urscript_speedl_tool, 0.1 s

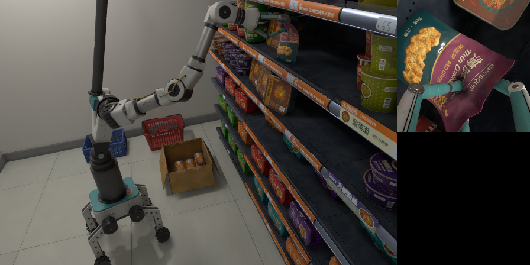R 337 274 1257, 92 33 20, 32 -94 7, 14, tips 0 -4 198, 15 10 200, -14 10 200. Base. Camera 1614, -6 51 86, 99 12 0

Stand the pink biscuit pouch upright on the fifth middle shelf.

speedl(in_tool([0.000, 0.000, 0.000, 0.00, 0.00, 0.00]), a=5)
rq_move(254)
set_thumb([0.000, 0.000, 0.000])
set_index([0.000, 0.000, 0.000])
set_middle([0.000, 0.000, 0.000])
set_base([0.000, 0.000, 0.00])
